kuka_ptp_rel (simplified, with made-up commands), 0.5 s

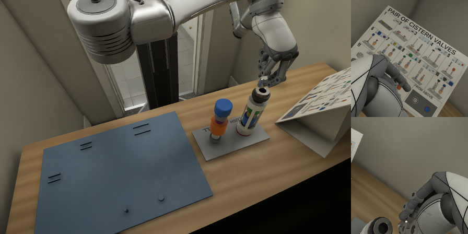R joints 81 16 -72 109 46 -102 101, 566 146 281, 0 -1 -100, 100 1 0, 7, tips 16 37 134, 26 55 135, 7 65 135, -11 46 60. L joints -42 41 -9 134 -39 -30 147, 388 375 165, 78 -48 -41, -52 -85 0, 36, tips 13 -15 134, 16 -87 136, 7 -47 80, -11 -44 71. Torso joints 785. Base. Camera 845 -191 600, -59 18 -79, 33 94 -3

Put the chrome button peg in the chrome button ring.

R: PTP_REL {A1 -0.80, A2 -2.39, A3 -1.47, A4 -1.69, A5 -1.61, A6 0.15, A7 1.44}
R: GRIP(0.0)
R: SET_thumb({thumb_x -1.0, thumb_y -5.8, thumb_z 1.0})
R: SET_index({index_x 0.4, index_y 3.3, index_z 1.3})
L: PTP_REL {A1 -0.03, A2 -0.03, A3 0.03, A4 -0.02, A5 -0.02, A6 0.06, A7 0.02}
L: GRIP(35.6)
